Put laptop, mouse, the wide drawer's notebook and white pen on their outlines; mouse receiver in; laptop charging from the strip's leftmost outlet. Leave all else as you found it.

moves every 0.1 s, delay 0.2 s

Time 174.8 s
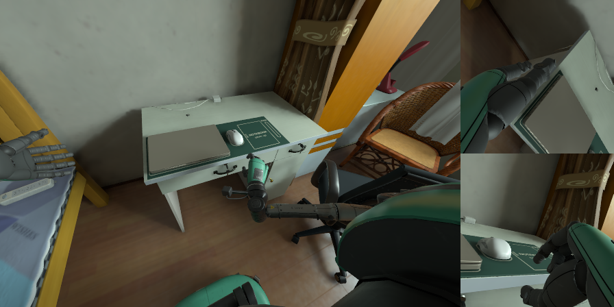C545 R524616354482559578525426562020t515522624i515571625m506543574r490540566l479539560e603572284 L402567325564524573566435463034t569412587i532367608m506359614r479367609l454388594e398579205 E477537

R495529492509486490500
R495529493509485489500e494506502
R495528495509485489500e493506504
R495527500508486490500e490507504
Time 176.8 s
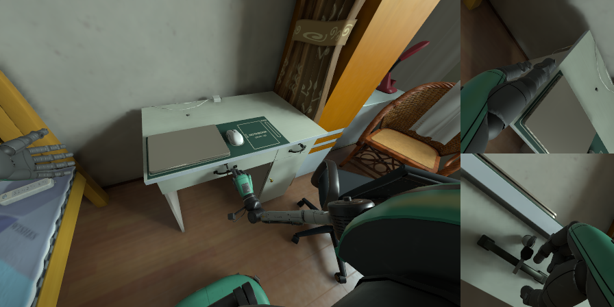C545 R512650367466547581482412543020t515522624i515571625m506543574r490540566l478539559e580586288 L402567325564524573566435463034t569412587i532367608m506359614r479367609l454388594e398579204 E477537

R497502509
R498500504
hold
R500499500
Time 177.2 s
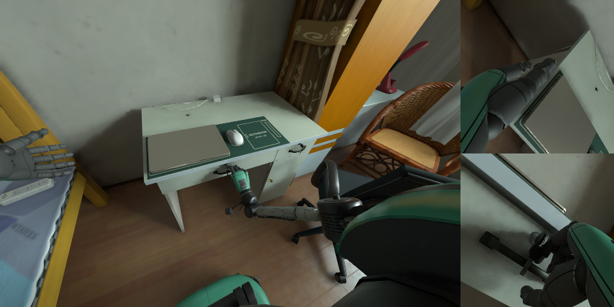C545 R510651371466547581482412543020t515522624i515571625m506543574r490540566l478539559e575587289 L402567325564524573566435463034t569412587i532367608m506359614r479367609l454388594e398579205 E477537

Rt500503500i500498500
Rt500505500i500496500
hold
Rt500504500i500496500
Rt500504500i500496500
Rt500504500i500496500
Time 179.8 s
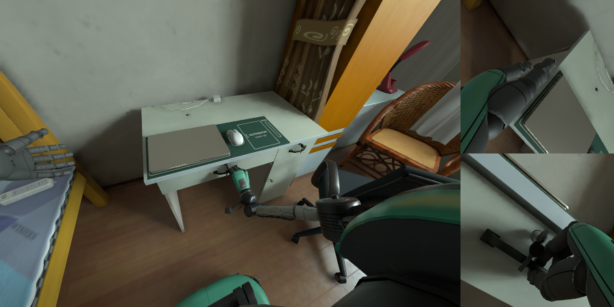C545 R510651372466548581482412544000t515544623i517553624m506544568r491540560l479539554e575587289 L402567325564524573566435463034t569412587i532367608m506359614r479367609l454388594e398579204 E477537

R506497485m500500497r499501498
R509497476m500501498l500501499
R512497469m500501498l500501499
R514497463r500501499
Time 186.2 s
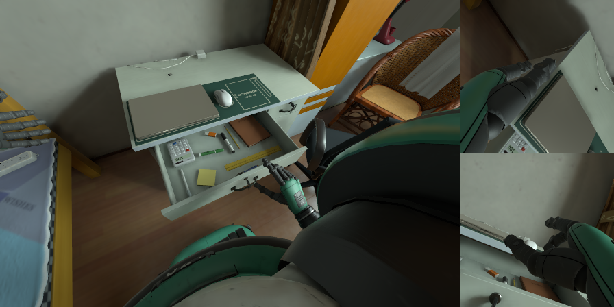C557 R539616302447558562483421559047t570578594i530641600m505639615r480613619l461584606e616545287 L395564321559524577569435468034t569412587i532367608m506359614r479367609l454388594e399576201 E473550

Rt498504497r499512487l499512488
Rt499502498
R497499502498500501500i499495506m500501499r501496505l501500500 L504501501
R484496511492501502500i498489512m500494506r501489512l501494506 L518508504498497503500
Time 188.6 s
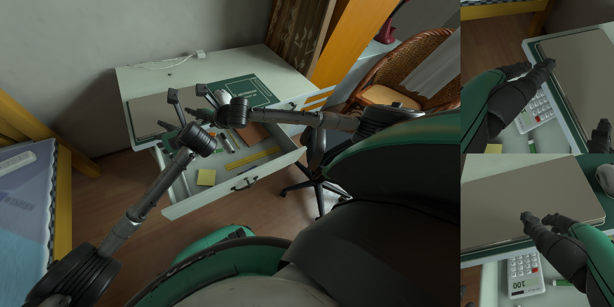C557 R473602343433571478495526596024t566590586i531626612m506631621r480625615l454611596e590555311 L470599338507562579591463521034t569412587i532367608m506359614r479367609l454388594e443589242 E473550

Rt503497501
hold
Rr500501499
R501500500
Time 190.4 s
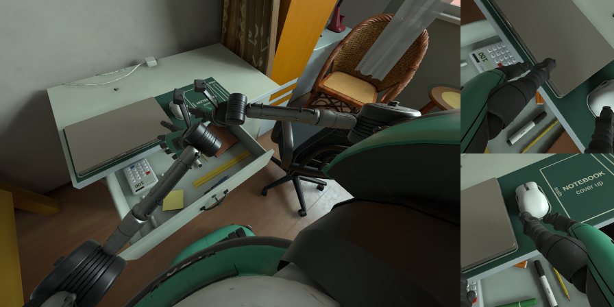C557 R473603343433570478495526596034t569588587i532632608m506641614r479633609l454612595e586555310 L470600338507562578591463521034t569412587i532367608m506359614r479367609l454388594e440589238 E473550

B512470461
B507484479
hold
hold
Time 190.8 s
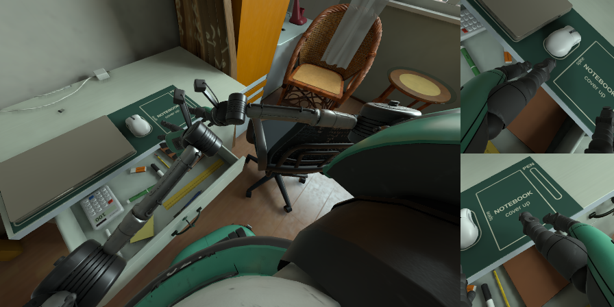C557 R473603343432570477495526596034t569588587i532632608m506641614r479633609l454612595e589555310 L469600338507562578591464521034t569412587i532367608m506359614r479367609l454388594e442589241 E473550

hold
hold
hold
hold
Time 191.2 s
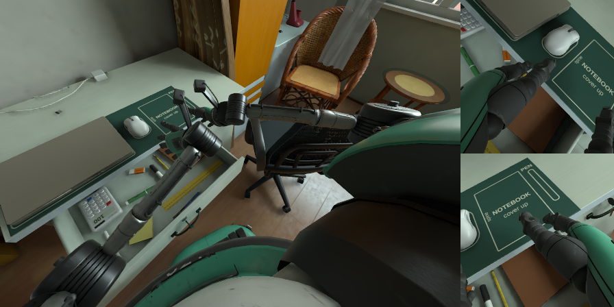C557 R473602343433571478495526596034t569588587i532632608m506641614r479633609l454612595e591555312 L470599338507561579591463521034t569412587i532367608m506359614r479367609l454388594e443589242 E473550

hold
hold
hold
hold
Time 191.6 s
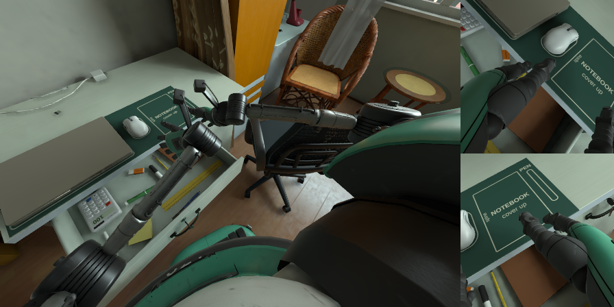C557 R473602343433570478495526596034t569588587i532632608m506641614r479633609l454612595e590555311 L470599338507562579591463521034t569412587i532367608m506359614r479367609l454388594e443589242 E473550

E503500
E522497
E552493
E584489
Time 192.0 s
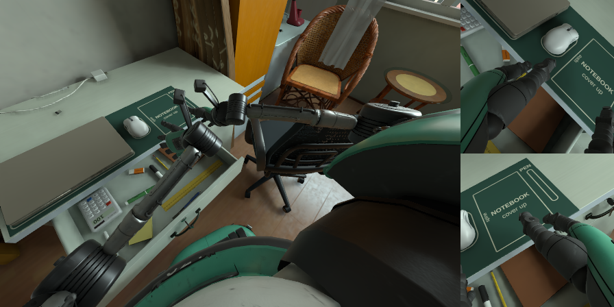C557 R475602343432570479497526597034t569588587i532632608m506641614r479633609l454612595e592555310 L472599339509562578591463519034t569412587i532367608m506359614r479367609l454388594e443589243 E474550

E603486
E601486
E577489
hold
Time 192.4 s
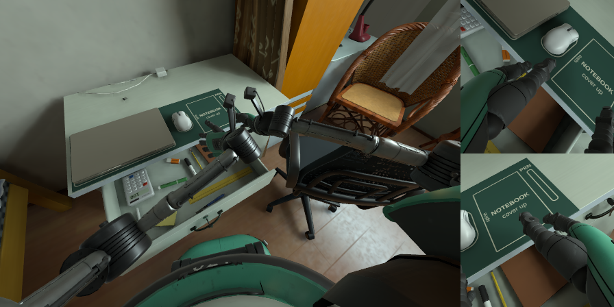C555 R517603345429570505532526591034t569588587i532632608m506641614r479633609l454612595e613556272 L512600341536562570592463485034t569412587i532367608m506359614r479367609l454388594e451590263 E495547

hold
hold
hold
hold
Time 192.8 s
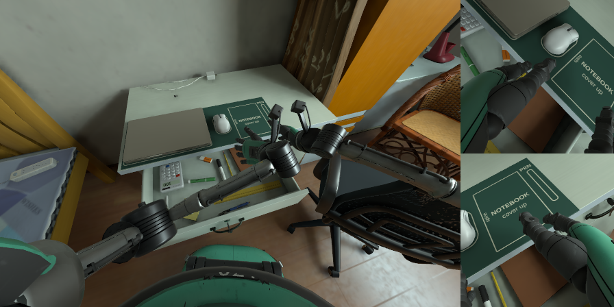C554 R534603341431570515545526585034t569588587i532632608m506641614r479633609l454612595e618556254 L528600338546562564588463471034t569412587i532367608m506359614r479367609l454388594e456590270 E504546

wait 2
R499516498 L501516500
R498532496 L502532500
R497542496500499500500 L502540500500499500500
R497540497 L502538500e498504493
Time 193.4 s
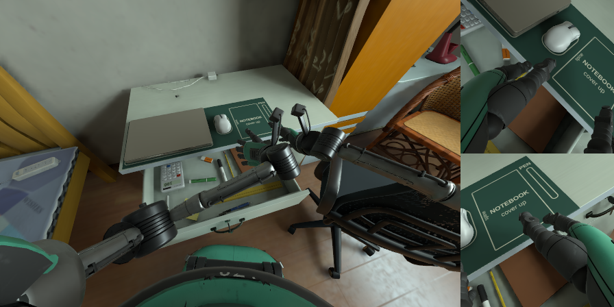C554 R533610340431570515545526585034t569588587i532632608m506641614r479633609l454612595e617559253 L529607338546562564588463471034t569412587i532367608m506359614r479367609l454388594e456591268 E504546

R497539499 L501538500e498502496
R498538501500500499500 L499536502
R498537503 L499535503
R499533503 L498533504
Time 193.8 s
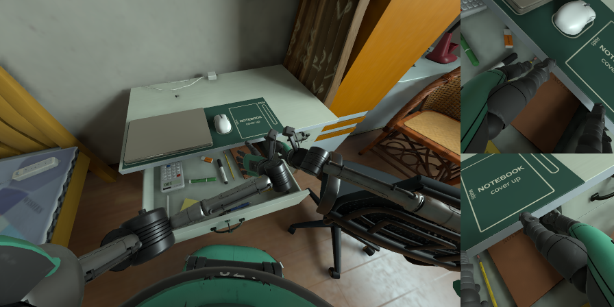C554 R532626340431571515544526586034t569588587i532632608m506641614r479633609l454612595e613566253 L529623339546561564589463472034t569412587i532367608m506359614r479367609l454388594e455593265 E504546

R500521502 L499521503
hold
hold
R500499500
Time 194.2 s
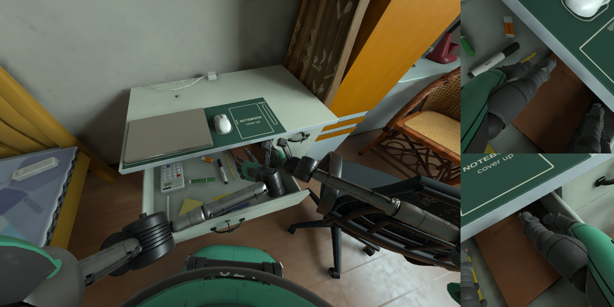C554 R532636340431571515544526586034t569588587i532632608m506641614r479633609l454612595e610570253 L529632340546561564589463472034t569412587i532367608m506359614r479367609l454388594e455593264 E504546

Re501497503
hold
R500504502 L500505502
R499513505 L499513504
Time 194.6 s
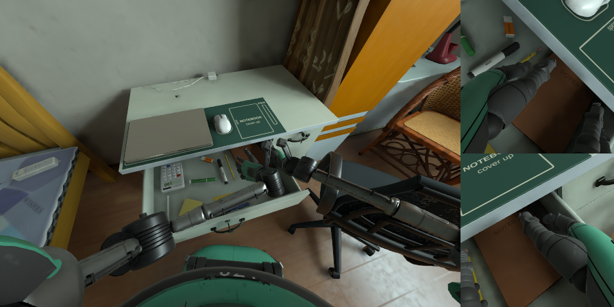C554 R532636341431571515545526586034t569588587i532632608m506641614r479633609l454612595e610569253 L529632340546562564589463472034t569412587i532367608m506359614r479367609l454388594e455593264 E504546

R499520507 L498520506
R499522507 L497522507e502498504
R499517506 L498517506e502498504
R500509503 L498508503
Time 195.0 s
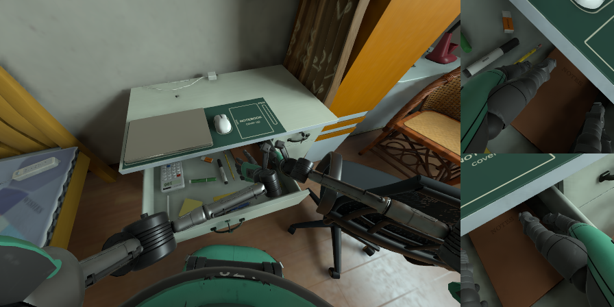C554 R531644343431571515544526586034t569588587i532632608m506641614r479633609l454612595e607573255 L528640343546562564589463472034t569412587i532367608m506359614r479367609l454388594e456593264 E504546

R500502500
hold
hold
hold
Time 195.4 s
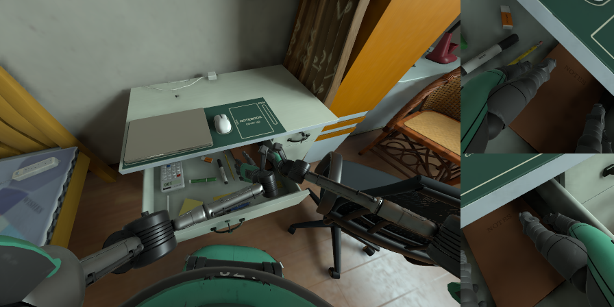C554 R531645344431571515545526586034t569588587i532632608m506641614r479633609l454612595e605574255 L528641343546561564589463472034t569412587i532367608m506359614r479367609l454388594e456593265 E504546

hold
R500499500
hold
hold
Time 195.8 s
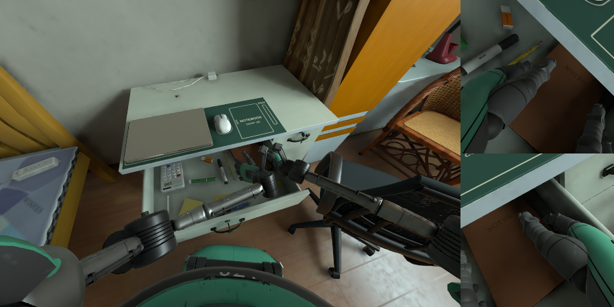C554 R531645344431571515545526586034t569588587i532632608m506641614r479633609l454612595e605574255 L528641343546562564589463472034t569412587i532367608m506359614r479367609l454388594e456593265 E504546

R500501500 L500501500
R500503500 L500503500
R500505500 L501505500
R500505500 L501506500
R500505500r500501500 L500506500
R500506500 L500505500
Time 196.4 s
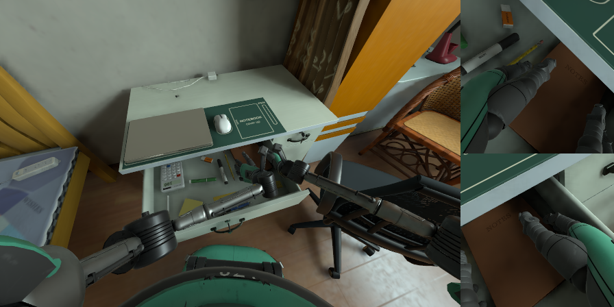C554 R531646344431571515545526586034t569588587i532632608m506641614r479633609l454612595e605574255 L528643343546562564589463472034t569412587i532367608m506359614r479367609l454388594e457593264 E504546

R500500500l499501499 L500500500
Rr499499500 Lr499500500
Rl498501498 Ll498500500
Rl499501497
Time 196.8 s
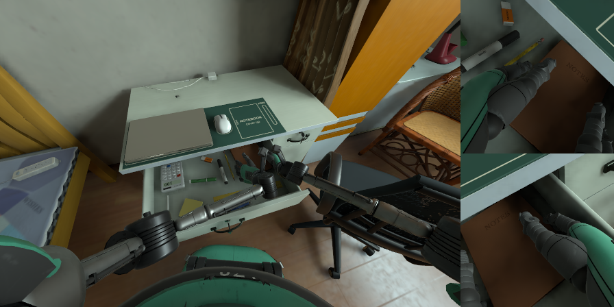C554 R531647344431571515545525586034t569588587i532632608m506641614r479634609l454612595e604575256 L528644343546562564589464472034t569412587i532367608m506359614r479367609l455388594e458593265 E504546

Rl499501497
Rl499501497
Rl499502496 L500500500500500500500
R497500499l498503494 L503500501
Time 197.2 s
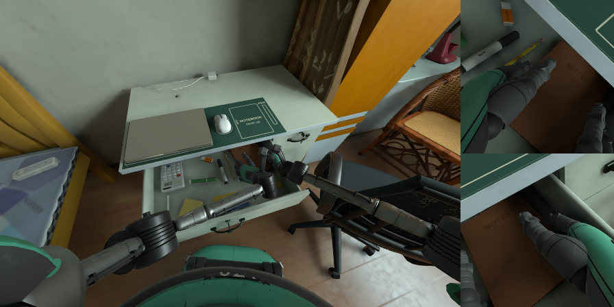C554 R531647344431571515545525586034t569588587i532632608m506641614r479633609l454612595e604575255 L528644343546562564589463472034t569412587i532367608m506359614r479367609l454388595e457593264 E504546

R493500497l498505492 L507500503e506496506
R491500496l498503494 L509499504e508495508
R490499495l499501498 L509500504l499501501
R491500496m500497502l500498503 L507500503
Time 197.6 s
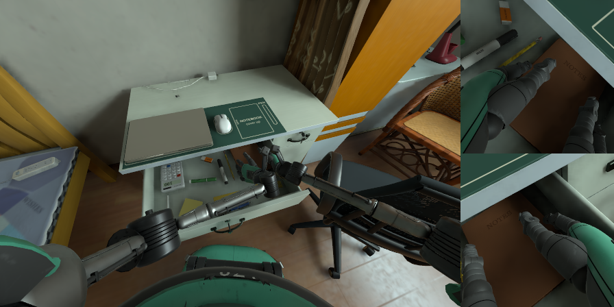C554 R529647343431571515545525586035t569588587i532632608m505644612r479633609l452616588e604576255 L530644344545562564589464472034t569412587i532367608m506359613r479366608l454387594e460591266 E504546

Rm500496504r501499501l501497505
Rm499496503r502496504l502496505 L502499501m499501501r501504503l500503502
Rm499496503r503495505l502497504 Ll501504502
Rr503494505l502497504 Lr502505504l501504503
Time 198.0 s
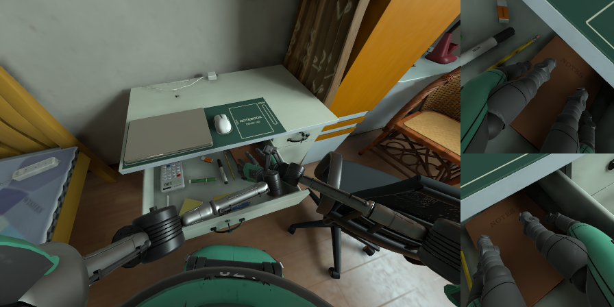C554 R528647343432571516545525586035t569588587i532632608m507643613r477637606l452614591e603577255 L531644345545563564589464473034t569412587i532367608m506358613r478364607l452386593e461591267 E504546

Rr503494505l502497504 Lm499501501r502505504
R496500498m498497502r502493505 Lr502506504l502504503
R500500500500500500500l501496504 L500500500500500500500m498501501r503506505
Rm497498502r502494505 Lm498501501r503506505l502505504
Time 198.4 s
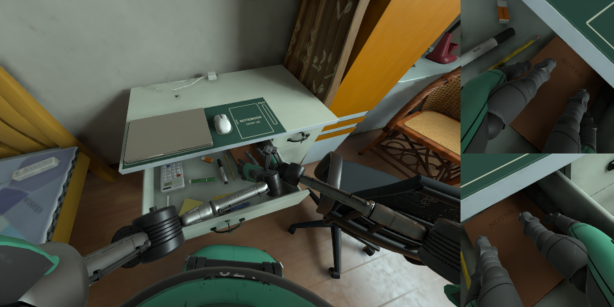C554 R528647343432572516546524586034t569588587i532632608m507641614r478635607l453614593e603576255 L531644345544563564589465473034t569412587i532367608m506359614r478365607l453387593e461591267 E504546

Rr502495504l501496503 Lr503506505
Rl501499501
Rm497501500r502496503l501499500 Lm498499500
Rm497501499l501498501 Lm498498499l502503502
R496500498m497501499 L502497501501500496500
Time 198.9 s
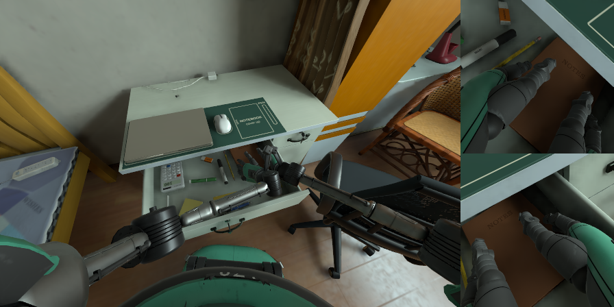C554 R529647343433572516546524586033t569588587i532632608m506639616r478632609l454612595e603576255 L530644344543564564590466473033t569412587i532367608m506360615r479367609l453389595e461591267 E504546

R495500498m497501498r503496503l501498501 L501495500503500492500l502502502
R493500497m497502498 L501494500504500489500m497498498
R492500497 L502493500505501488500e490508487
R492500497 L503494501504501490500e495508486
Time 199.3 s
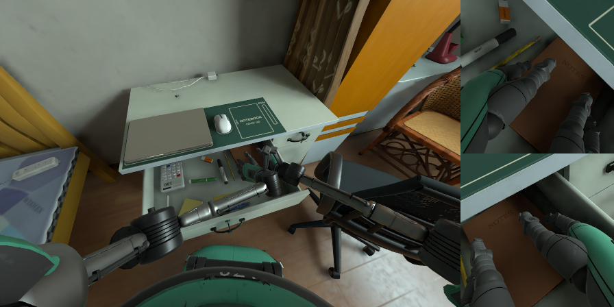C554 R529647343433572516546524586034t569588587i532632608m506640615r478633609l454611595e603577254 L530643344547560565588461473034t569412587i532367608m506359615r479366608l454388594e458592265 E504546

R493500497 L504496501m497499499r503507505
Lr503508506l501505504
Rr504493506 Ll501506505
Rr504492506 Lr502509507
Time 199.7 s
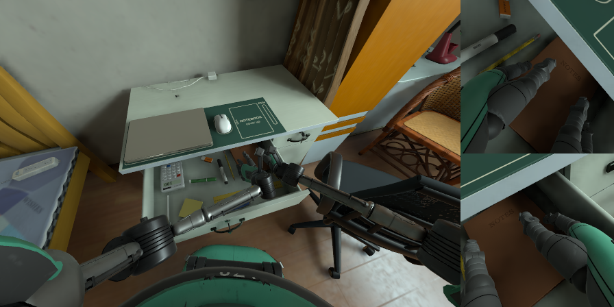C554 R528647343433572517546523585034t569588587i532632608m505642613r478635607l453613593e603577254 L530641344551554567585455471035t569412587i532367608m506358613r479365607l454386593e456594262 E504546

Rl502496503 Lm498501500l501507505
Rr504491507l502496504 Lr502510507
Rm498500501r504491507 Lm499501501l501508505
Lm499501501
R494499494m498499501r504490507 L506496498r502510507l501507505
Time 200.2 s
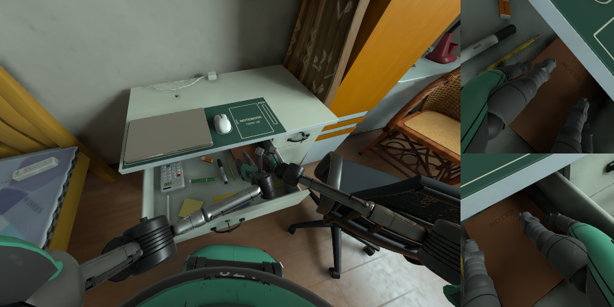C554 R528647343433573517547523585034t569588587i532632608m505642613r478635607l453613593e603577254 L529641344551554567585456471035t569412587i532367608m504358613r479366608l454387594e456594262 E504546

R494497489499500502500r505490508l502495504 L507495493502502497500m500501501
R494496482499502502500r505490508 L508494486502503497500m500501501
R495495477499503502500r505490508l502495504 L509493481501504497500m501501501
R496497473500502502500r505489508 L510493478501504497500r503510507
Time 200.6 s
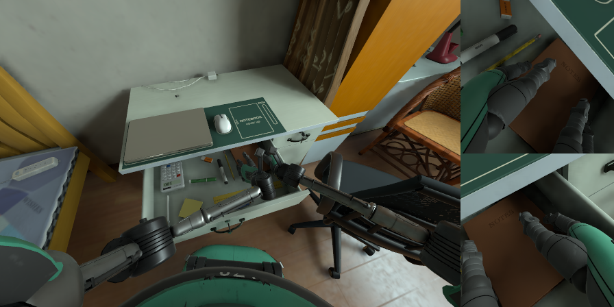C554 R529646340434573517547523585034t569588587i532632608m505641614r478634608l453613594e604577251 L530641342552554567585456470034t569412587i532367608m504358613r479367608l453388594e455595260 E504546

R496499472500502502500 L511494477501504496500m501501501
R496500472499502503500l502495504 L511497476502504497500m501500500
R496500472499502503500r504489507e507498484 L511497477502504497500l502507505e494503491
R495500475499502503500m499500499 L510497480502504497500e495502494
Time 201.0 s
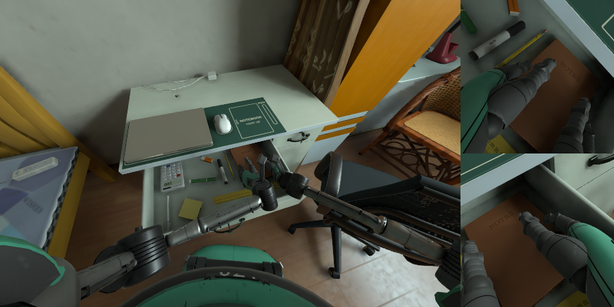C554 R531645331435573521552522583034t569588587i532632608m505641614r479634608l454612594e608577244 L531640332555554564583455467034t569412587i532367608m505359614r478367608l453388594e452597255 E504546

R494500480r504489507l502495504 L509496485501503496500r504510508
R493500487499500503500 L508496492
Rm499501500 L507496498r504511508
hold
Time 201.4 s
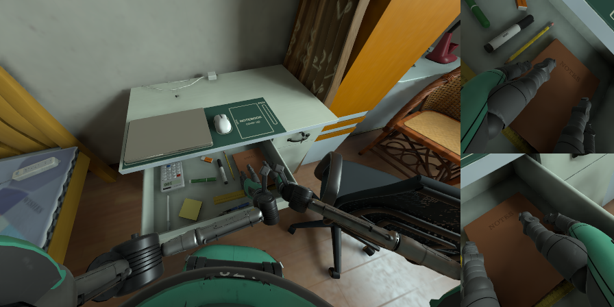C554 R532645324435573523554523581034t569588587i532632608m505641614r479633608l454612594e610576239 L533640324557554562582455464034t569412587i532367608m506359614r478366608l454388594e450598253 E504546

hold
R494501498m499500500 L505499500r504511508
R497503499m501500500r505489508l501495504 L501500499r504512508
R502502503m501500500 L496499500l502507505
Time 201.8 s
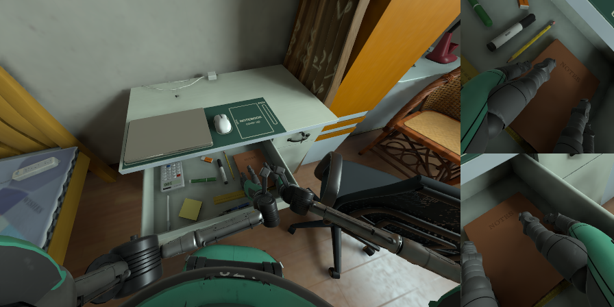C554 R532645323435573523555523581034t569588587i532632608m505641614r479633608l454612595e610576239 L533640324557554562582456464034t569412587i532367608m506359614r479366609l454388594e450598252 E504546

R504500508499499504500 L491498503r503510506
R501497516498499506500m499500500r503492505 L491496512502501496500r502508505l501503503
R496495522498499507500r502495503l500500499 L492495520502501496500r501504502l500500501
R492494526497499508500r501498501l499502498 L494494526502501497500r501502501l499495497e493496513
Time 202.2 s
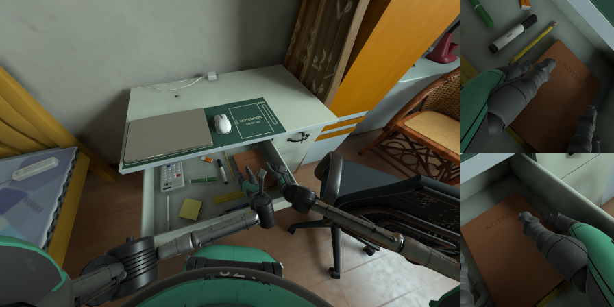C554 R534646325433571522553525581034t569588587i532632608m506641614r482627613l455608598e610575241 L530640325558553562581454463034t569412587i532367608m506359614r481373613l456394599e446598252 E504546

R491493526497499508500r500500501l499504497 L494495527502501497500r500501501l498495496
R492493526498500508500r500501500l499504497 L495495526501501497500r500501501l498495495
R492494524498500508500r500501500 L494497523501501497500r499500500l499498498
R495496516r500501499 L496498516r499499499
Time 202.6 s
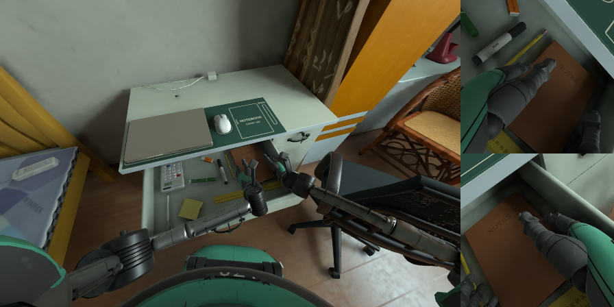C554 R531643336426564519550534580034t569588587i532632608m505641614r481628613l454610596e608575248 L527638335561548563578452461034t569412587i532367608m506359614r481373613l454389596e444597257 E504546

Rr499501499 Lr499498499
Rm501499501r499501498 Lr499498499
Rr499502498 Lr498498499
Lr498498498
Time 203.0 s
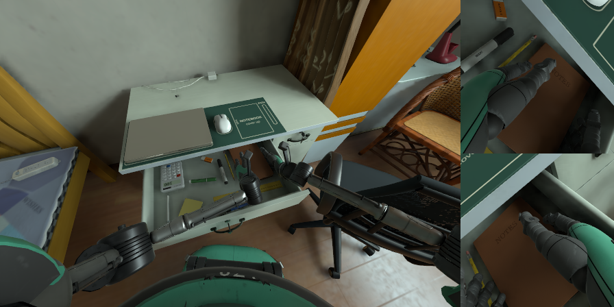C554 R529642341422560518548538579035t569588587i532632608m505642613r480630611l454612594e607575252 L526637340562547562577451460034t569412587i532367608m506359614r481370611l453388594e444596258 E504546

Rr499502499 L499501500r498498498
R500503500 L499504500r498498497
R500505500m501498501 L500506500r497497497l501501500
R500499500 L500499500500500500500
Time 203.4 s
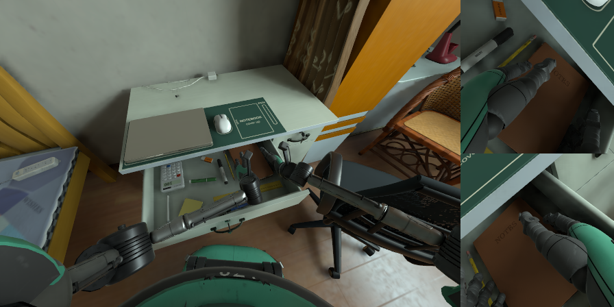C554 R529642341422560518547538579034t569588587i532632608m506642614r479633609l454612594e606575252 L526637340562547563577451460034t569412587i532367608m506359614r480369611l453388594e444596258 E504546

Rm500500499 Lr495496497
Lr496497498
Lr499499500l499500500
Lr500501501
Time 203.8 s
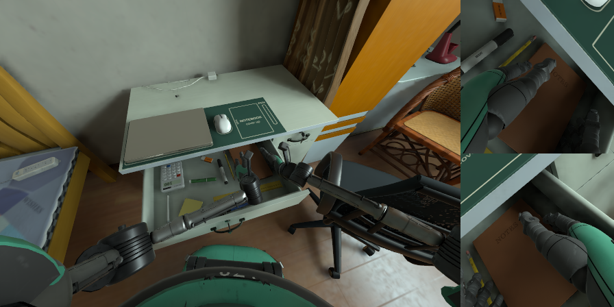C554 R529642341422560518547538579034t569588587i532632608m506640614r479633609l454612594e606575251 L526637340562547563577451460034t569412587i532367608m506359614r478366608l455389594e444596258 E504546

hold
Lr501502501
R500501500 L501500500500500499500
R500503500 Lr501502501
R500505499 Lr501502502
R500505499
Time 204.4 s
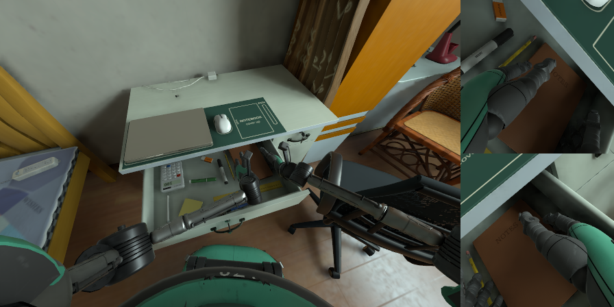C554 R529642341422560518547538579034t569588587i532632608m506641613r479633609l454612594e606575252 L526637340562547563577451460034t569412587i532367608m506359614r478366608l454389594e444596258 E504546

R500505500
R500500500l499500500 L500500500
R500499500
hold
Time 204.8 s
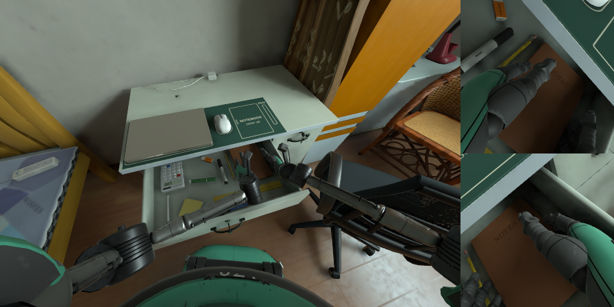C554 R529644341423561518548537580034t569588587i532632608m506641613r479633609l455612595e606576252 L526637340563547563577450460034t569412587i532367608m506359614r479367609l454389594e444596258 E504546

hold
hold
hold
L498500499
L495500498
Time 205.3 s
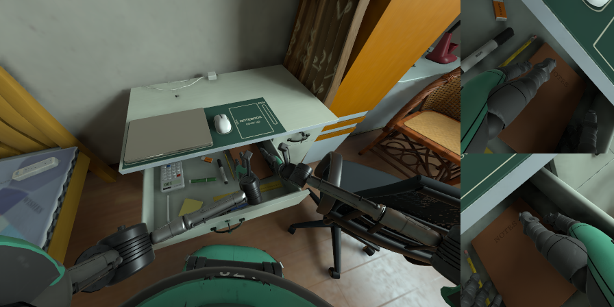C554 R529643341422561518548538579034t569588587i532632608m506641613r479633609l454612594e606575251 L526637340562547563577451460034t569412587i532367608m506359614r479367609l454389594e444596258 E504546

L493501498
L494503498
L496506499r500499499
L499507500
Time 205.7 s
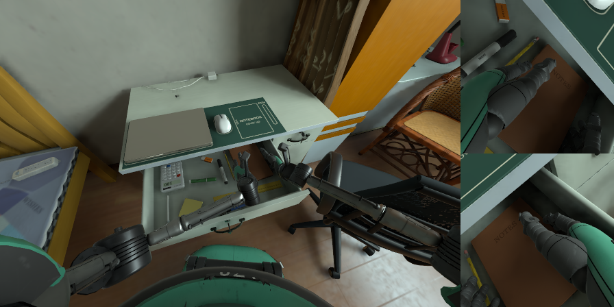C554 R529643341422561518548538579034t569588587i532632608m506641613r479633609l454612594e606575251 L524638339563547563577450460034t569412587i532367608m506359614r479368610l454389594e442597257 E504546

R499500499 L503505501
R498500499 L506502502
R496500498 L508500503
R495500498 L508500503
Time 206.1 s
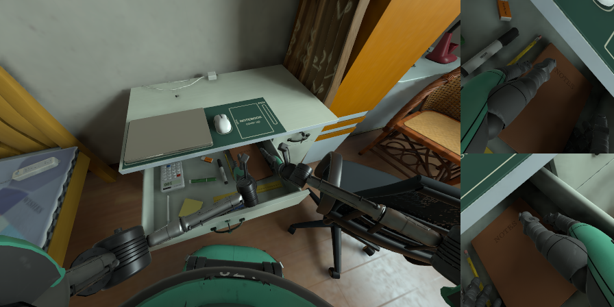C554 R529643341422561518548538579034t569588587i532632608m506641613r479633609l454612594e606576251 L525640339563546563577450460034t569412587i532367608m506359614r479367609l454389594e443597257 E504546

Lr500501501
R497500499m499500501 L503499501l500500501
Lr500503503
Rr501498501l500498501 Lr500504503
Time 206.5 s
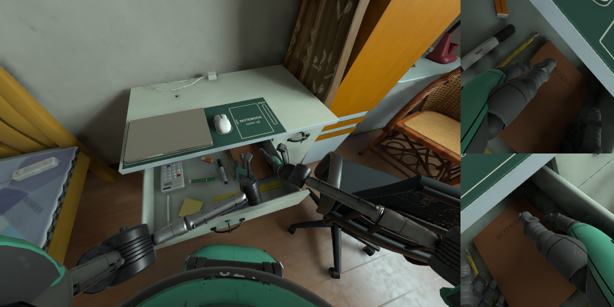C554 R528643340423561518548537579034t569588587i532632608m506642613r478634608l454613594e606576251 L526640340562547563577451460034t569412587i532367608m506359614r479364607l454387594e445596257 E504546

Rm499499501 Lr500505504
Rl500498502 Lr500505504l500502501
Rr501498502 L502500500r501506504
Lr501506505l500502501
Rm499498501r501497502
